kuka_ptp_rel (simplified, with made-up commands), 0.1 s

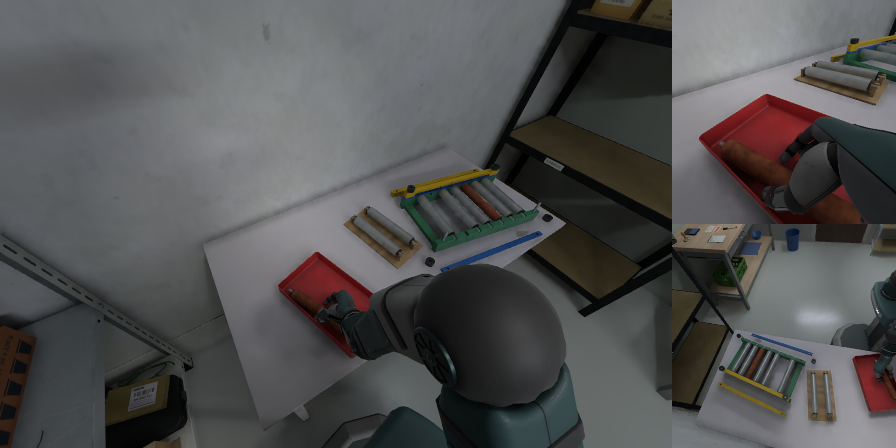R joints -73 34 135 -32 66, 167 481 30, -42 53 -74, 89 41 -21, 24, tips 15 20 124, 15 74 125, 7 44 74. Torso joints 543. Base. Head 48 49. Camera -8 231 742, 44 49 -75, 74 -67 0

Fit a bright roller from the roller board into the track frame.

PTP_REL {A1 0.12, A2 -1.17, A3 -0.01, A4 1.20, A5 0.09}
GRIP(23.7)
